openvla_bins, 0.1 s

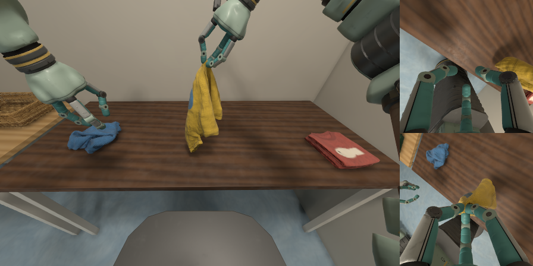R 25 -221 411, -50 57 65, 86 36 35, 1, tips 0 -12 145, 3 1 146, -8 3 144. L -287 -38 373, 14 61 78, 32 -77 55, 40, tips 0 28 147, 24 -14 147, -25 -14 147. Base. Head 0 40. Camera 1292, 0 -76 -65

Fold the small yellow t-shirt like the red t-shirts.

128 128 128 128 128 128 68 128 128 128 128 128 128 128 128 128 128 128 128 128 128 128 73 128 128 128 128 128 128 128 128 128 128 128 128 128 128
